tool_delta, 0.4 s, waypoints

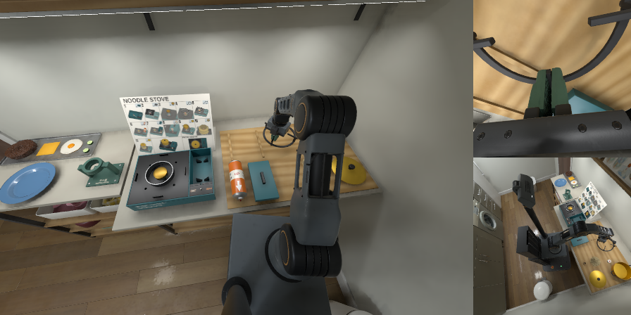R 198 608 548, 1 100 0, 80 0 -60, 5. Base. Camera 715, 0 82 57, 100 0 0

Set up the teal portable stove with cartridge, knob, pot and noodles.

R368427463500500500495 B500500500
